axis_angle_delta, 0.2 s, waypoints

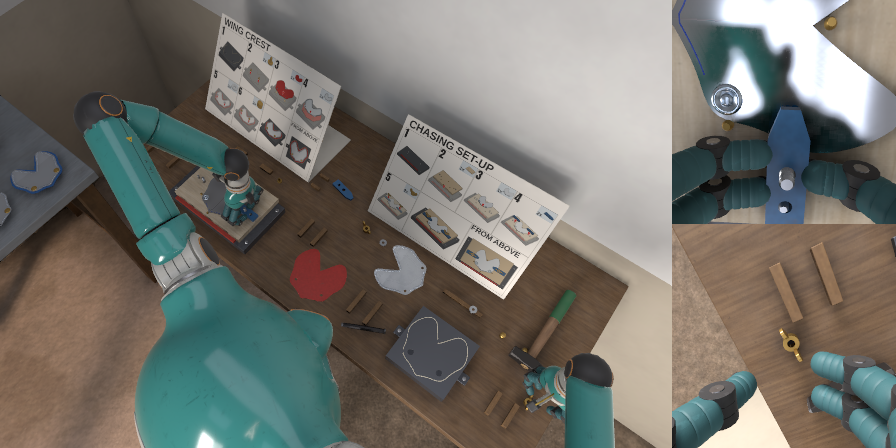R 479 -350 109, 0 0 -100, 11 99 0, 34, tips 0 -26 145, 12 25 146, -12 25 146. L 227 448 40, -3 5 -100, 97 25 -2, 16, tips 0 18 129, 12 -14 130, -12 -14 129. Base. Camera 32 -259 1266, 26 39 -88, 80 -60 -2

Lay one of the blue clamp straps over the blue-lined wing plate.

right position: 0.0 0.0 0.0; rotation: -0.38 -0.80 0.47 0.3; gripper: 3.3; thumb: 0.0 0.0 0.0; index: 0.0 0.0 0.0; middle: 0.0 0.0 0.0
left position: 0.0 0.0 -0.1; rotation: 0.98 0.20 -0.01 0.3; gripper: 0.1; thumb: 0.0 -0.5 -0.2; index: 0.0 0.5 -0.2; middle: 0.0 0.5 -0.2
base: 0.1 0.0 0.0
